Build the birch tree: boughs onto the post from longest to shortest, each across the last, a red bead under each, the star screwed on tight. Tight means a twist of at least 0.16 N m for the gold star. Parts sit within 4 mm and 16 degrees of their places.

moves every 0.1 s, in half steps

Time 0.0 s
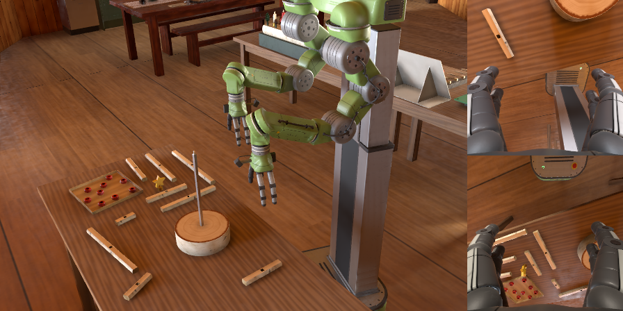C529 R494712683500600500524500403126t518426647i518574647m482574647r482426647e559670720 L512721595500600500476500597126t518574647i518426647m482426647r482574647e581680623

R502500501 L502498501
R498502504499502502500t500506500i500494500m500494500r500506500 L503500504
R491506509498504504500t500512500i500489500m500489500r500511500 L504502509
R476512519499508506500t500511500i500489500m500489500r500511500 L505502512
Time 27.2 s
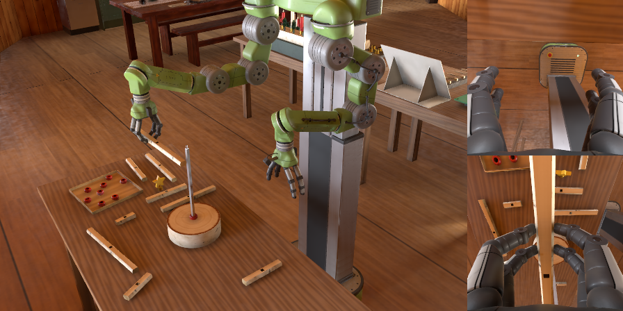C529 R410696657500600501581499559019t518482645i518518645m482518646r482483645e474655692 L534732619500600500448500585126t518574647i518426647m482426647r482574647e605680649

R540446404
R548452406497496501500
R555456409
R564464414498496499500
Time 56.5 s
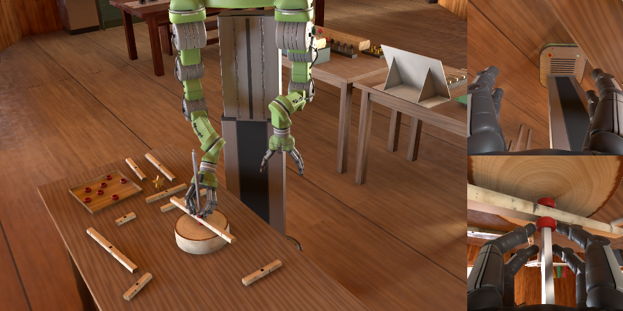C529 R455749606474577441591500459027t518480647i518523647m482516646r482482646e451695716 L534732646500600500402500522126t518574647i518426647m482426647r482574647e561682717

hold
hold
hold
Rt500501500i500499500
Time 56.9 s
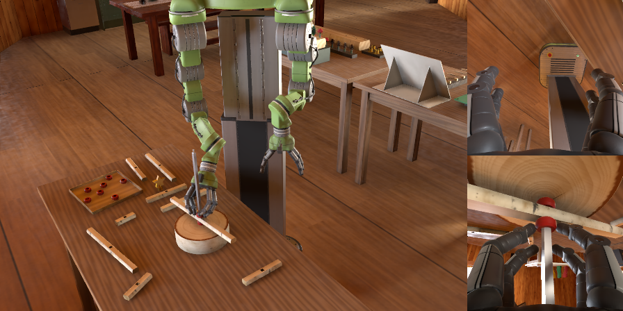C529 R455749606474577441591500459027t518480647i518523647m482517646r482482646e451697716 L534732646500600500402500522126t518574647i518426647m482426647r482574647e561682717

Rt500501500
R499502502t500499500i500501500m500501500r500499500
Rt500498500i500502500m500502500r500498500
Rt500497500i500503500m500503500r500497500
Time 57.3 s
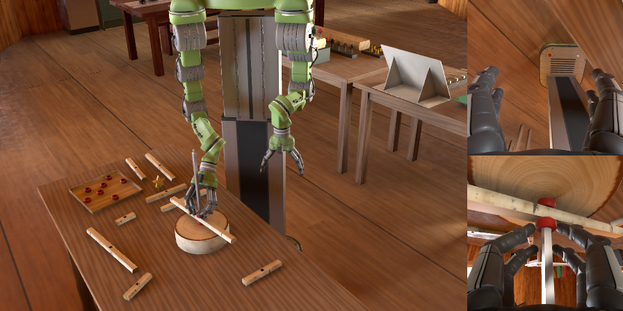C529 R455749606474577441591500459029t518479647i518524647m482517646r482481646e451697717 L534732646500600500402500522126t518574647i518426647m482426647r482574647e561682717

Rt500497500i500503500m500503500r500497500
Rt500494500i500508500m500509500r500493500
Ri500509500
Ri500509500
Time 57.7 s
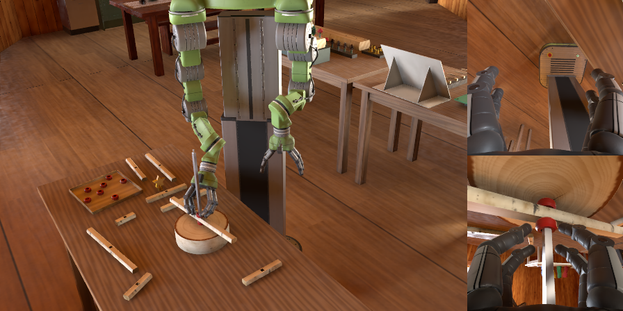C529 R455749606474577441591500459039t518473647i518528646m482524646r482475646e451697717 L534732646500600500402500522126t518574647i518426647m482426647r482574647e561682717

Rt500499499i500507500
R503498504r500499500
R505494512i500502500
R512486525i500496500
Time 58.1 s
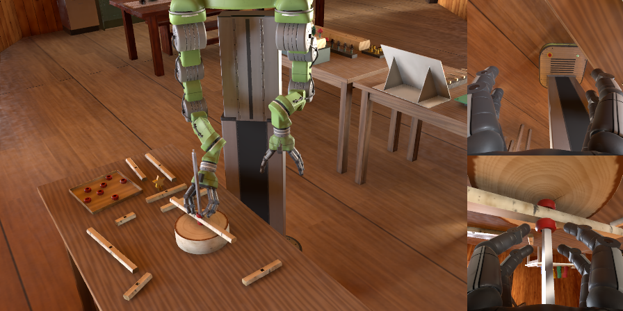C529 R455749607474577442591500459046t518472646i518534646m482527646r482473646e451697717 L534732646500600500402500522126t518574647i518426647m482426647r482574647e561682717

R521476545i500494500
R526466566i500494500
R524458583
R503460588503496499500
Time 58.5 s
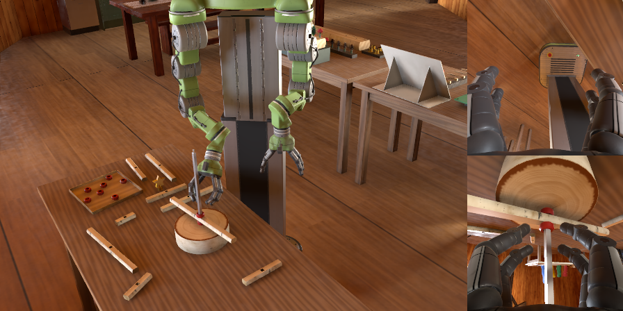C529 R460742619474577441591500459040t518472646i518529646m482527646r482473646e445694726 L534732646500600500402500522126t518574647i518426647m482426647r482574647e561682717

R463470573508486498500
R427482547514478496500
R407490516518472496500
R402494493518468496500
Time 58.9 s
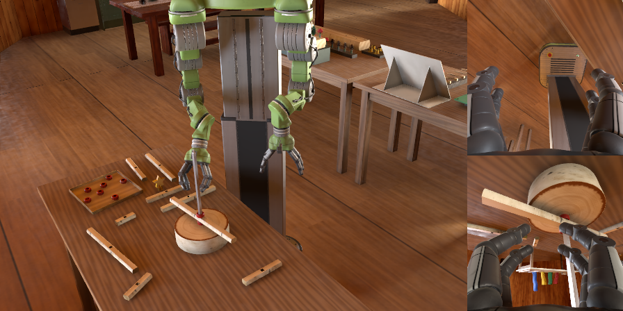C529 R448738630484582445596500472040t518472646i518528646m482527646r482473646e450689740 L534732646500600500402500522126t518574647i518426647m482426647r482574647e561682717

R399498480518468496500
R400498476520466497500
R400500471521466500500
R398500470520466501500
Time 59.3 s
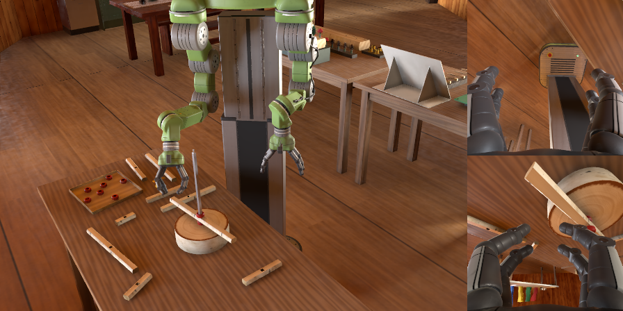C529 R428738626498589455600500496040t518472646i518528646m482527646r482473646e461692723 L535732646500600500402500522126t518574647i518426647m482426647r482574647e561682717

R400500471521468502500
R400500471521468502500
R402500470520466504500
R402500470521466507500
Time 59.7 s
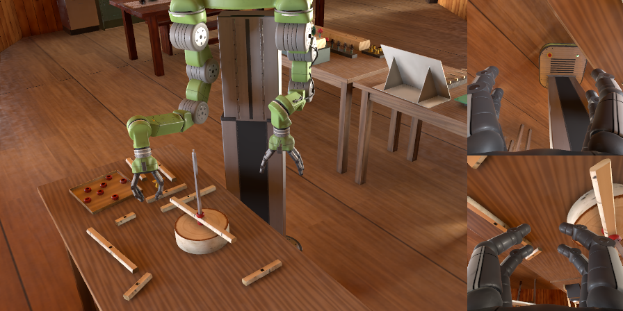C529 R407739620507594468598499519040t518472646i518528646m482527646r482473646e448692701 L534732646500600500402500522126t518574647i518426647m482426647r482574647e561682717

R404500471520466509500
R405500469520468509500
R404500471519468508500
R404500471518468509500
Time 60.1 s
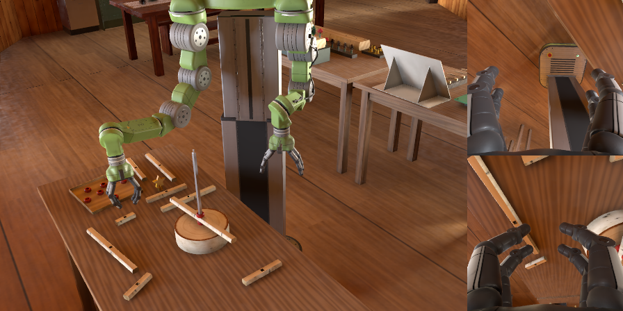C529 R387739614508598484591499542040t518472646i518528646m482527646r482473646e432685682 L534732646500600500402500522126t518574647i518426647m482426647r482574647e561682717

R406500472517466511500
R410498472516468513500
R422498476513472514500
R437500482509478512500
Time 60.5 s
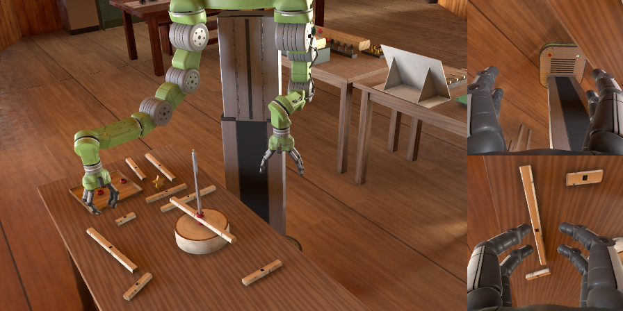C529 R368740608504600497579499561040t518472646i518528646m482527646r482473646e418674668 L534732646500600500402500522126t518574647i518426647m482426647r482574647e561682717

R459500487507484508500
R477498492503492506500
hold
hold
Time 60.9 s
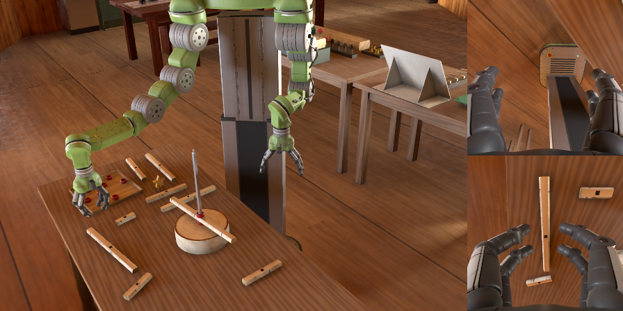C529 R362740606501600500574499567040t518472646i518528646m482527646r482473646e413670663 L534732646500600500402500522126t518574647i518426647m482426647r482574647e561681717

hold
hold
hold
R502500501
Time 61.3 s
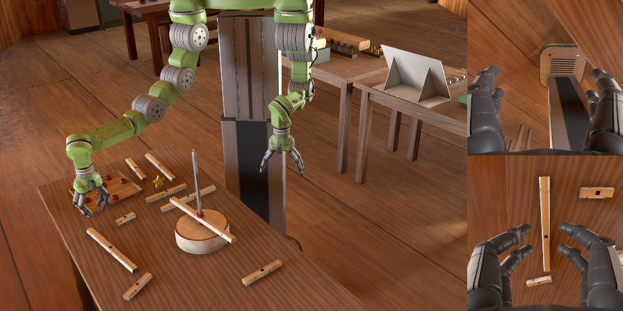C529 R362740606500600500574500567040t518472646i518528646m482527646r482473646e414670664 L534732646500600500402500522126t518574647i518426647m482426647r482574647e561682717

R501506503500498500500e500506500 L502506501e500506500
R501518503e500520500 L502520501e500520500
R504534502e500536500 L503536504e500536500
R502546501e500544500 L501548503e500546500
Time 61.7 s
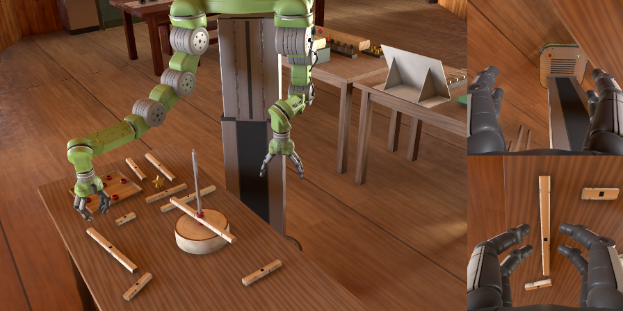C529 R362745606500600500574500567040t518472646i518528646m482527646r482473646e413674664 L534738646500600500402500522126t518574647i518426647m482426647r482574647e561685717

R502556501e498548499 L502558501e500550500
R502554501e498548499 L502554501e500550500
R502546501e500548500 L502546501e500548500
R502540501e500546500 L502542501e498548499
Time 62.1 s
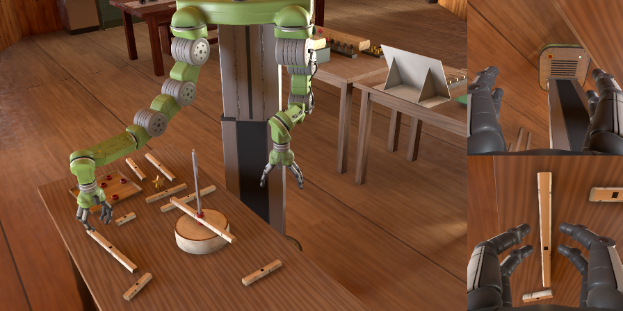C529 R362756606500600500574500567040t518472646i518528646m482527646r482473646e413684663 L534749646500600500402500522126t518574647i518426647m482426647r482574647e561695717

R501542503e500546500 L502544501e498548499
R502540501e500546500 L502542501e499546497
R502528501e500542500 L502532501e499540497
R502512501
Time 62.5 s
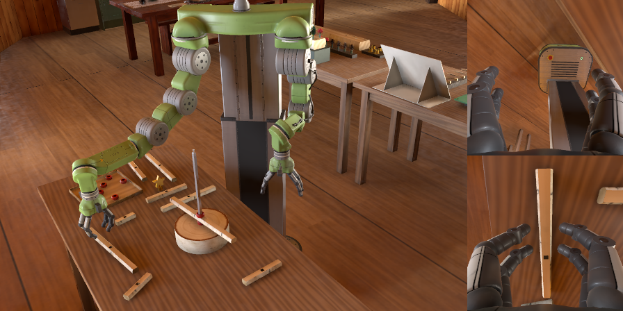C529 R362764606500600500574500567040t518472646i518528646m482527646r482473646e413693664 L534756646500600500402500522126t518574647i518426647m482426647r482574647e561705717

hold
hold
hold
hold
R501512503
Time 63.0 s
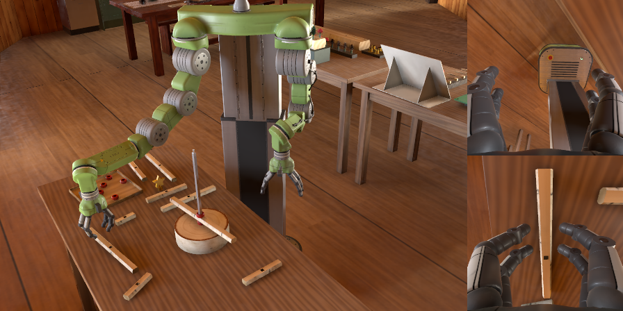C529 R362764606500600500574500567040t518472646i518528646m482527646r482473646e413694664 L534756646500600500402500522126t518574647i518426647m482426647r482574647e561705717

R501526503
R503542504
R501548503
R503542504
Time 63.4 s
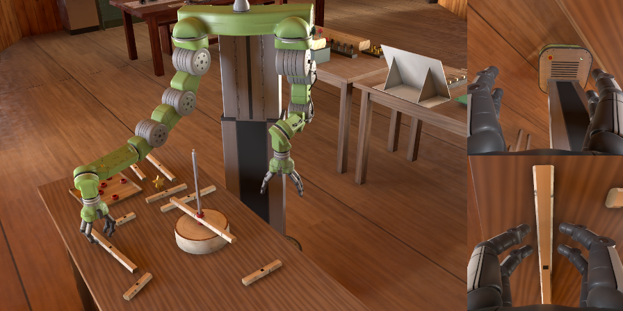C529 R362772607501600500574499567040t518472646i518528646m482527646r482473646e413695663 L534756646500600500402500522126t518574647i518426647m482426647r482574647e561705717

R501526503
hold
R501502503
hold
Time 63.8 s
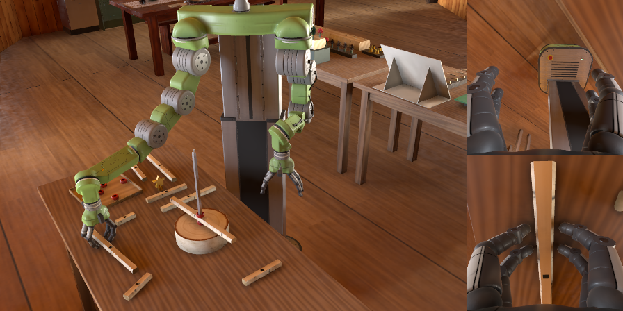C529 R362775607500600500574500567040t518472646i518528646m482527646r482473646e412695663 L534756646500600500402500522126t518574647i518426647m482426647r482574647e561705717

R502500501
Rt500502500i500498500m500498500r500502500
Rt500508500i500492500m500492500r500507500
Rt500511500i500489500m500489500r500511500
Rt500502499i500496499m500496499r500504499
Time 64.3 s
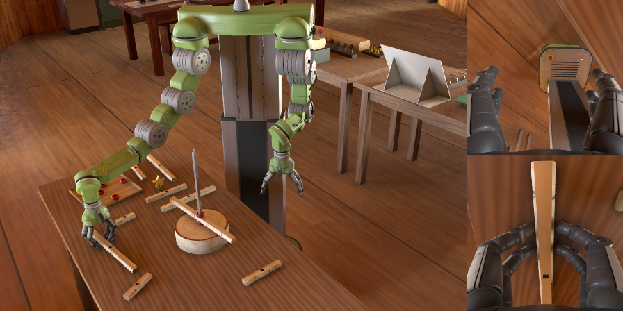C529 R362775607500600500574500567027t518479646i518522646m482521646r482478646e412695663 L534756646500600500402500522126t518574647i518426647m482426647r482574647e561705717

Rt500511496i500483494m500483494r500517494
Rt500519492i500472487m500472487r500528487
R502496501t500523490i500468484m500467484r500533484 L501500503
R501486503
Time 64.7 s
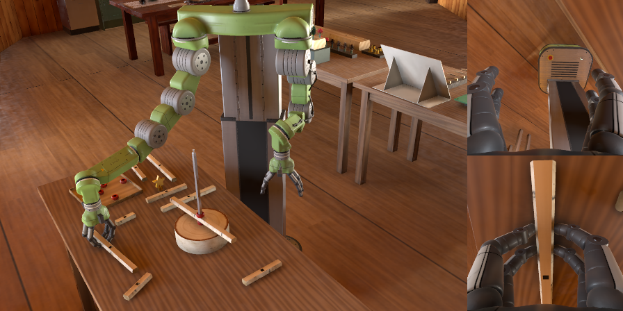C529 R362775607500600500574500567020t518482645i518518645m482518645r482482645e412695663 L534756646500600500402500522126t518574647i518426647m482426647r482574647e561705717

R504474502
R516454495500504500500
R536438488500510500500
R561432479500518500500
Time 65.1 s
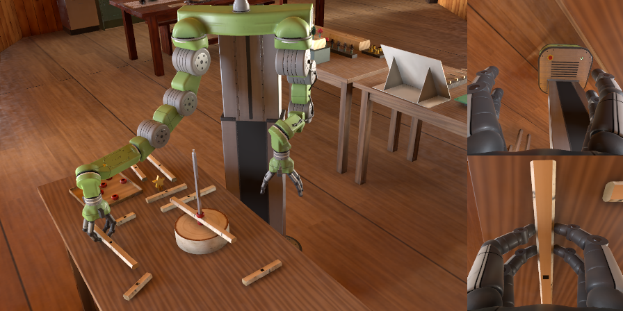C529 R365767606500600500576500565020t518482645i518518645m482518645r482482645e415696664 L534756646500600500402500522126t518574647i518426647m482426647r482574647e561705717

R583432472500524500500
R593434466500526500500
R596434465501528498500
R596436465501528498500
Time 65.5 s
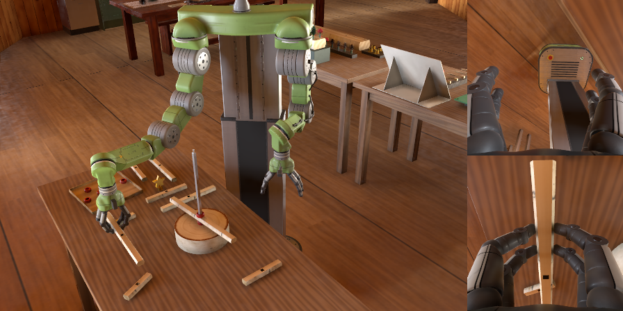C529 R382754599499600500586501551020t518482645i518518645m482518645r482482645e425698664 L534756646500600500402500522126t518574647i518426647m482426647r482574647e561705717

R596434465501528498500
R593434466501528498500
R593434466501528498500
R596434465499528497500
